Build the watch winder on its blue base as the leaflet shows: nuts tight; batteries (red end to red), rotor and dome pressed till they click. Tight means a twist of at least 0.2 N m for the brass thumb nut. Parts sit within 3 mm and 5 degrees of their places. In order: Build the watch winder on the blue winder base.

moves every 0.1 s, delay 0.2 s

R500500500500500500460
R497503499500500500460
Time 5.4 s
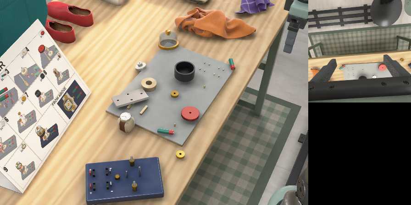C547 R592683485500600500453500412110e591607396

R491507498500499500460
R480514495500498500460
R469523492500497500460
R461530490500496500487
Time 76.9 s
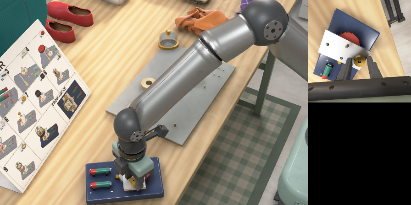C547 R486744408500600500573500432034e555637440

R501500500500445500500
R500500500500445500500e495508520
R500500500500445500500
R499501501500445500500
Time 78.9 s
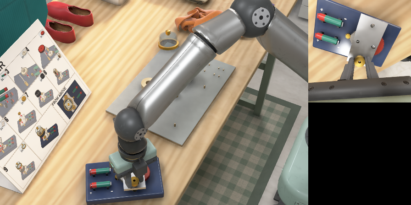C547 R486744408500600500590500544024e552641453

R500501500500555500500
R500501500500555500500
R500501500500555500500
R500501500500556499500
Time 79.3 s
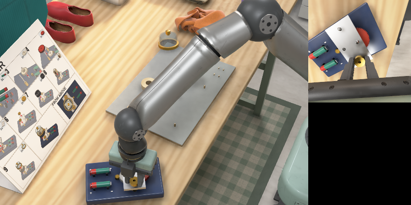C547 R486744408500600500592500461024e554638445

R500501500500555499500
R500501500500555500500
R500501500500556500500
R500501500500555500500
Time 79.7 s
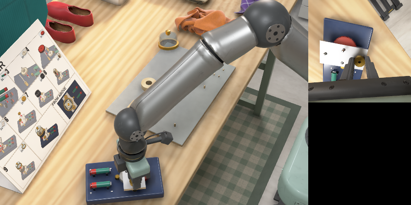C547 R486744408500600500532500405024e556636437

R500501500500555500500
R500501500500555500500
R500501500500555500500
R500501500500556500500
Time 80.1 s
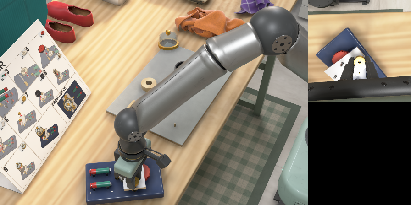C547 R486744408500600500449500414024e558635430

R500501500500555500500
R500501500500555500500e502502487
R500501500500555500500
R500501500500555500500
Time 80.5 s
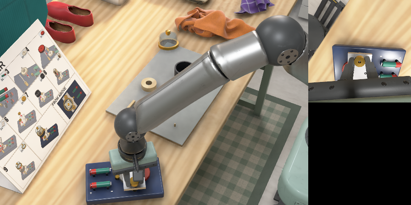C547 R486744408500600500402500481024e560635422

R500501500500554500500
R500501500500547500500
R500501500500537500500
R500501500500521500500
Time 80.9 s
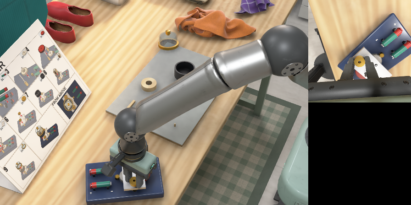C547 R486744408500600500420500559024e562636415

R500501500500507500500
hold
hold
R500501500500500500510
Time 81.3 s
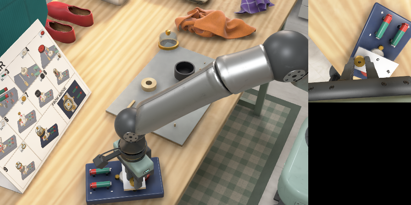C547 R486744408500600500439500579024e562637412

hold
hold
R500500500500499500500
R500499501500491500500
R499499500500477500500
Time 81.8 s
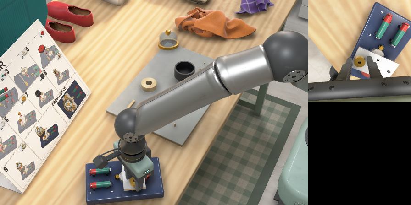C547 R486744408500600500439500579034e562637412

R500500500500463500500
R500500500500452500500
R500500501500446500500
R500500500500445500500
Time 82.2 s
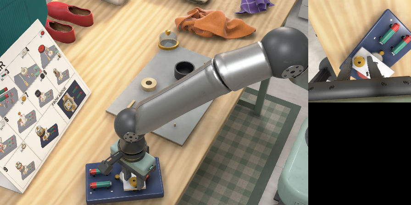C547 R486744408500600500416500555034e562636415

R500500499500445500500
R500500500500445500500
R500500500500445500500
R500500500500445499500
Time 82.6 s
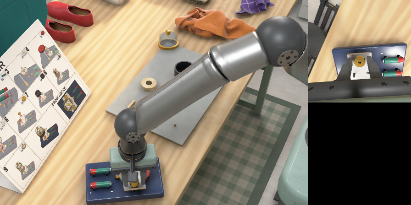C547 R486744408500600500403500475034e560635423

R500500500500445499500
R500500500500445500500
R500500500500444500500
R500500500500444500500
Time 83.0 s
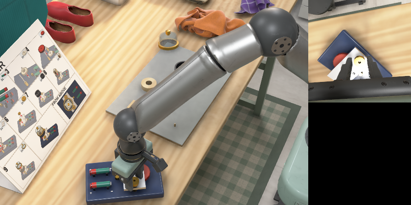C547 R486744408500600500455500411034e558635430

R500500500500445500500
R501500500500445500500
R500501500500445500500
R500501500500445500500
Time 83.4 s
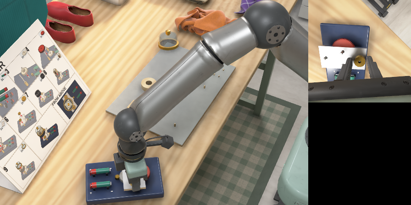C547 R486744408500600500538500408034e556636437

R500500500500445500500
R500500500500445499500
R500500500500445500500
R500500500500445500500
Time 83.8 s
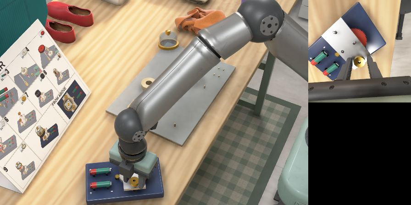C547 R486744408500600500595500468034e554638445

R500500500500445500500
R499501500500445500500
R500500500500449500500
R500500500500457500500
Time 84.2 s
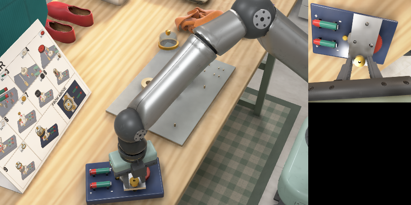C547 R486744408500600500587500550034e552642452

R500500500500471500500
R500500500499487500500
R500500500500497500466
hold
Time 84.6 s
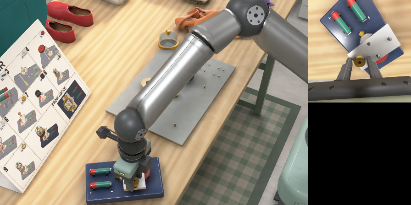C547 R486744408500600500539500592034e550645457

hold
hold
R500500500500509500500
R500500500500523500500
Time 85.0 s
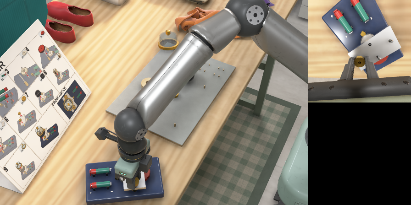C547 R486744408500600500537500593024e550645458

R501500500500537500500
R500500500500548500500
R500500500500554500500e503493487
R500501500500555500500
